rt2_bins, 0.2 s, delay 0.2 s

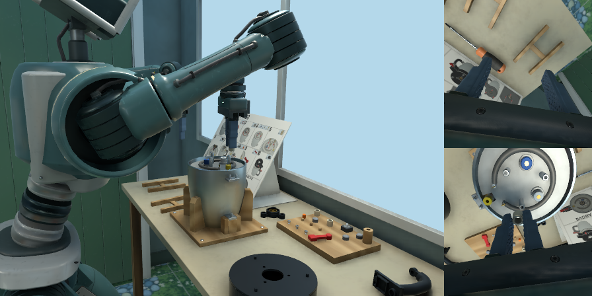R 396 10 1014, 0 0 -100, 19 98 0, 15. L 346 333 986, 0 0 -100, -50 87 0, 72. Base. Camera -63 -829 1207, 45 87 -21, 89 -46 1

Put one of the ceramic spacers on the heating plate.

0 122 138 123 128 128 142 231 128 128 128 128 128 128 88 128 128 128
